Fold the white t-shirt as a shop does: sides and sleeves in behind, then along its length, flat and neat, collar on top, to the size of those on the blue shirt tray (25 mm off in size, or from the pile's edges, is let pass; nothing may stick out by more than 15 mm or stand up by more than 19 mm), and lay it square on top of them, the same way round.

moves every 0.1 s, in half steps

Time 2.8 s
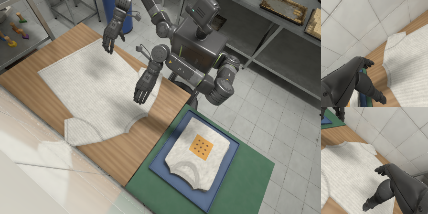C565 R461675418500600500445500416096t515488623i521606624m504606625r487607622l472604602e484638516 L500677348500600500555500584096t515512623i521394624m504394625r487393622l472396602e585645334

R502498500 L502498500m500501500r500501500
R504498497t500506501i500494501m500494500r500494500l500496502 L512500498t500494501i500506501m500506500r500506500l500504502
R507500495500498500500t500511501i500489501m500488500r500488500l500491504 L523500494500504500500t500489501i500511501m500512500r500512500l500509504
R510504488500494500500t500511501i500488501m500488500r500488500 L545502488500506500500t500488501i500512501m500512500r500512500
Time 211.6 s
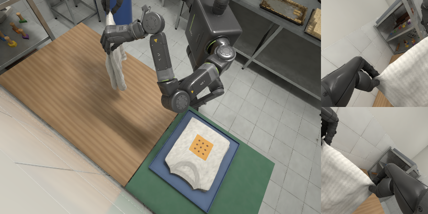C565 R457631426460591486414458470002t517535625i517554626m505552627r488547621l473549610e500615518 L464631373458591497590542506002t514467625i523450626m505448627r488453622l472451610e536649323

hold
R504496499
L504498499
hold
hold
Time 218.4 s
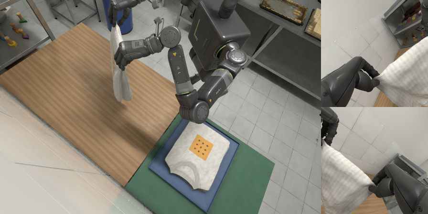C565 R467631407462591482418458461002t518535625i517554626m505552626r488547621l473549610e500615502 L479631354458591493589542515002t514467625i523450626m505448627r488453622l472451610e556649312

B470535563
B467539570
B464541575
B462543579
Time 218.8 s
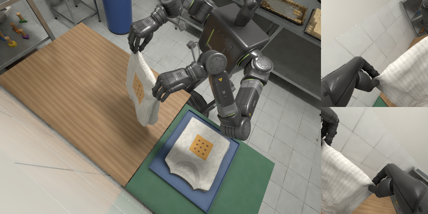C565 R496631366467591474429458443002t519536625i517554626m505551626r488547621l473549610e506615472 L520631318461591484584542535002t513467625i523450626m505448627r488453622l472451610e599649296

B461544581
B461544581
B462543578
B465540574
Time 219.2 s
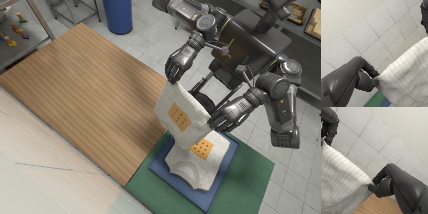C565 R537631332474591467445458428002t519536625i517554626m505551626r488547621l473549610e520615437 L571631291466591475573542554002t513466625i523450626m505448627r488453622l472451610e652649289

B468537568
B471533561
B475529552
B480524543
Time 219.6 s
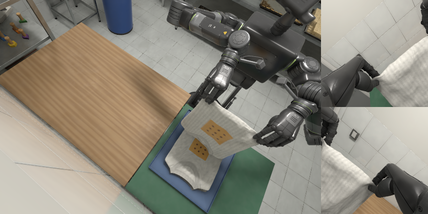C565 R569631315480591463458458420001t520536625i517554626m505550626r488547621l473549610e536615414 L610631280470591470563542565002t512466625i523450626m505447627r487453622l472451610e693649292

B486518532
B491512521
hold
hold
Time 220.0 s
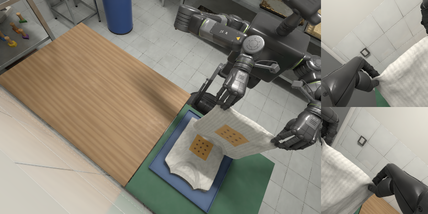C565 R580631311482591462462458418001t520536625i517554626m505550626r488547621l473549610e544615406 L623631278472590468559543568002t512466625i523450625m505447627r487453622l472451610e708649295

hold
hold
hold
hold
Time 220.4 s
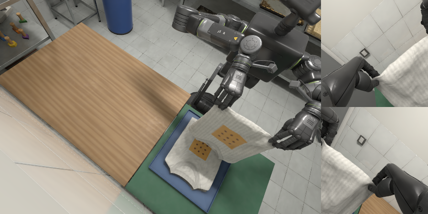C565 R578631311482591462462458418001t520536625i517554626m505550626r488547621l473549610e543615406 L621631278472591468560542568002t512466625i523450625m505447627r487453622l472451610e707649295

hold
hold
hold
hold
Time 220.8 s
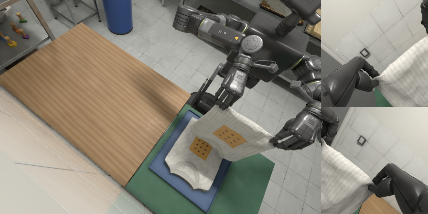C565 R579631311482591462462458418001t520536625i517554626m505550626r488547621l473549610e543615406 L622631278472591468559542568002t512466625i523450625m505447627r487453622l472451610e708649295

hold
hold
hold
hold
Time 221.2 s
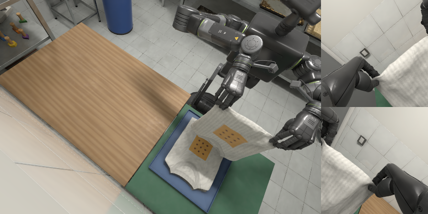C565 R579631311482591462462458418001t520536625i517554626m505550626r488547621l473549610e543615406 L622631278472591468559542568002t512466625i523450625m505447627r487453622l472451610e708649295

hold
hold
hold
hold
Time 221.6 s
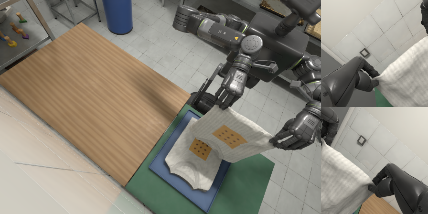C565 R579631311482591462462458418001t520536625i517554626m505550626r488547621l473549610e543615406 L622631278472591468559542568002t512466625i523450625m505447627r487453622l472451610e708649295

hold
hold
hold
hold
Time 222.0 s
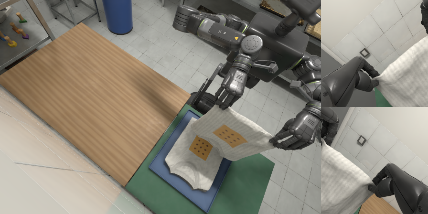C565 R579631311482591462462458418001t520536625i517554626m505550626r488547621l473549610e543615406 L622631278472591468559542568002t512466625i523450625m505447627r487453622l472451610e708649295

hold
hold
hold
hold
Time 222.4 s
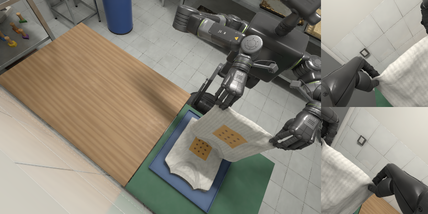C565 R579631311482591462462458418001t520536625i517554626m505550626r488547621l473549610e543615406 L622631278472591468559542568002t512466625i523450625m505447627r487453622l472451610e708649295

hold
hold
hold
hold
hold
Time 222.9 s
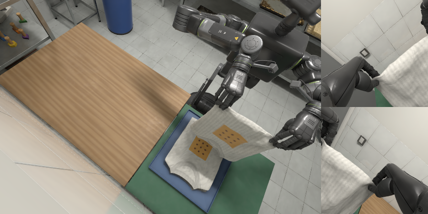C565 R579631311482591462462458418001t520536625i517554626m505550626r488547621l473549610e543615406 L622631278472591468559542568002t512466625i523450625m505447627r487453622l472451610e708649295

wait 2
R498498500 L500496500
R495498497 L498496498500498500500
R493498493 L495496497
R490498492498498500500 L493498495
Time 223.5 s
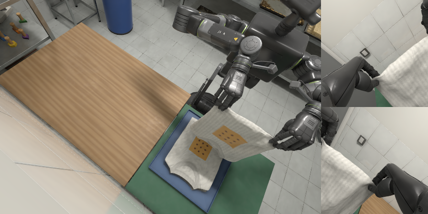C565 R578631309482591462462458418001t520536625i517554626m505550626r488547621l473549610e543615406 L621631277473591468559542569002t512466625i523450625m505447627r487453622l472451610e707649295

R490496490 L490498492498500500500
R488496490 L490498490
R488496488498500500500 L487496486498500502500
R485496484 L487496484498498502500
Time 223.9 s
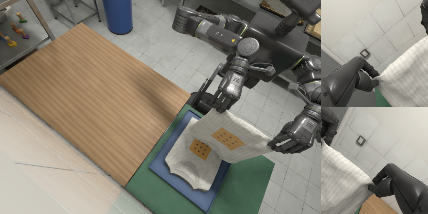C565 R575631307482590461463457418001t520536625i517554626m505550626r488547621l473549610e543616406 L619631275472590467559543569002t512466625i523450625m505447627r487453622l472451610e706649295

R483498483496500503500 L485498482
R480498481 L483498483496498503500
R478498480496498503500 L480496481
R478496478 L480496479496500503500
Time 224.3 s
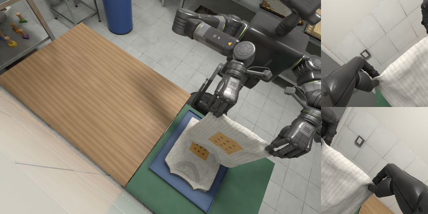C565 R571631302481589459464455418001t520536625i517554626m505550626r488547621l473549610e543618405 L615631270471589466557545569002t512466625i523450625m505447627r487453622l472451610e703649295

R477496476496498501500 L479496475496500503500
R477496474496500501500 L477498474
R475498472494500501500e501506494 L475498474496498503500
R472498470e503504491 L475498474496498503500
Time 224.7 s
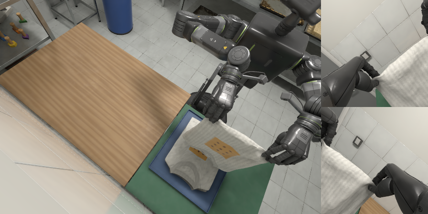C565 R566631296481588457464453419001t520536625i517554626m505550626r488547621l473549610e543619403 L610631265470588464556547568002t512466625i523450625m505447627r487453622l472451610e700649295

R472498470496498503500e503506491 L475498472496498503500
R472496470494498503500e504508487 L475498472497500505500
R472496470e504508487 L474498470495500505500
R472496470494500503500e504504489 L474496470
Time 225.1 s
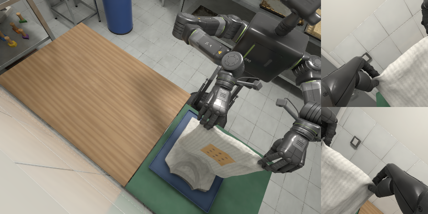C565 R560631290480587455466451420001t520536625i517554626m505550626r488547621l473549610e544620401 L604631259468587462555550567002t512466625i523450625m505447627r487452622l472451610e697649295

R474498470494500503500e505508485 L474498470496498503500
R474500470e505510485 L477498472496498503500
R474498470494500501500t498528488 L477496472494498503500
R472496470494498501500 L477496472495500505500
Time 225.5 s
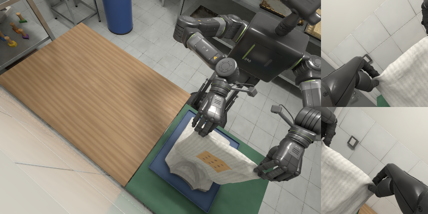C565 R556631284479586452466448421001t520536625i517554626m505550626r488547621l473549610e545622398 L600631253468586460554552567002t512466625i523450625m505447627r487452622l472451610e693648296

R474496470494498503500 L474496470495500505500
R474496470494500503500 L474498470
R474498470494500503500 L474498470494498503500
R472498468494500501500 L474498468495498505500
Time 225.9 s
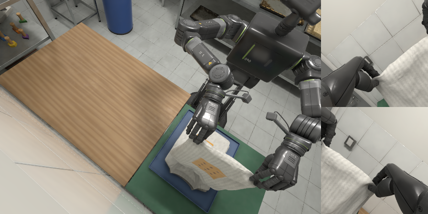C565 R550631277478583449468445423001t520536625i517554626m505550626r488547621l473549610e546623395 L594631246466584457552555565002t512466625i523450625m505447627r487452622l472451610e688647297

R472498466494500503500 L474498466495500505500
R469500465492500503500i502480492 L474500466495500505500
R471500464492500503500e515506479 L474502466495500505500
R472500466492500503500 L472502466495498505500
